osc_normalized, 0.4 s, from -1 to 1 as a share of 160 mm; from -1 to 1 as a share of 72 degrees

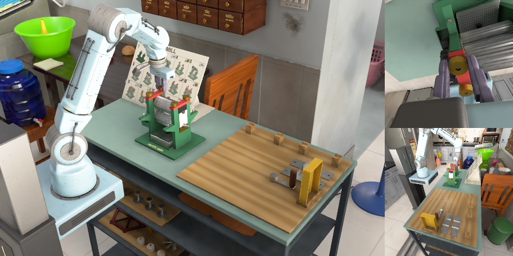R 527 32 211, 0 0 -100, -8 -100 0, 24. Base. Camera -562 -1096 955, 64 57 -52, 65 -76 -3

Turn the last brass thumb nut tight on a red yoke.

[0.053, -0.034, -0.001, 0.002, -0.005, -0.663, 1.00, 0.000, 0.000, 0.000]
